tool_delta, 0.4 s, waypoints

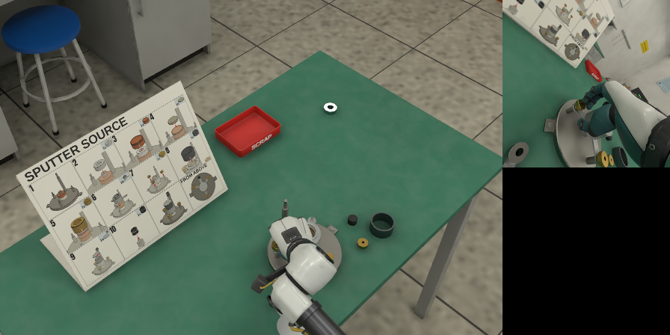R 67 1103 765, 9 93 35, -39 -29 87, 30, tips 13 27 124, 23 76 126, 6 68 125, -10 40 66, -21 39 60. Base. Camera 1166, -1 74 67, 100 1 0

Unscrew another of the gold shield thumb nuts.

R530507493501500500497t502498500i500488499m500499499r500500499l499500500
